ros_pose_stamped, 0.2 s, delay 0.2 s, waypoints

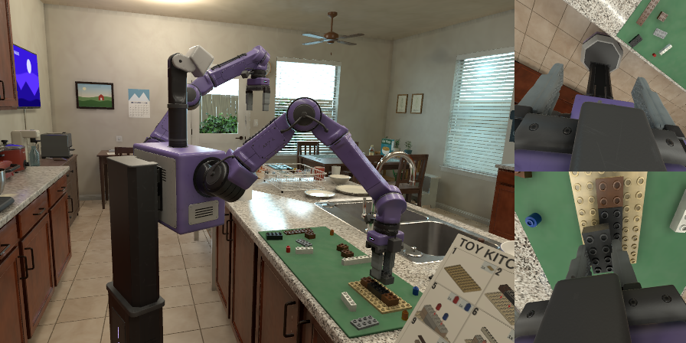R 374 -589 73, 0 0 -100, -95 30 0, 30. L 480 94 526, 0 0 -100, 0 -100 0, 94. Base. Camera -520 -1046 523, 65 74 -18, 75 -66 3
right_pose: {position: {x: 0.3742, y: -0.5894, z: 0.0726}, orientation: {x: -0.591, y: 0.806, z: 0.000, w: 0.002}}
right_gripper: {position: 0.0304}
left_pose: {position: {x: 0.4799, y: 0.0941, z: 0.5260}, orientation: {x: -1.000, y: 0.000, z: 0.000, w: 0.000}}
left_gripper: {position: 0.0940}
base: {forward: 0.0000, left: 0.0000, turn_left: 0.000}

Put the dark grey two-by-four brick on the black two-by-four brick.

right_pose: {position: {x: 0.3534, y: -0.5964, z: 0.0653}, orientation: {x: -0.553, y: 0.833, z: 0.000, w: -0.001}}
right_gripper: {position: 0.0000}
left_pose: {position: {x: 0.4803, y: 0.0957, z: 0.5259}, orientation: {x: -1.000, y: 0.000, z: 0.000, w: 0.000}}
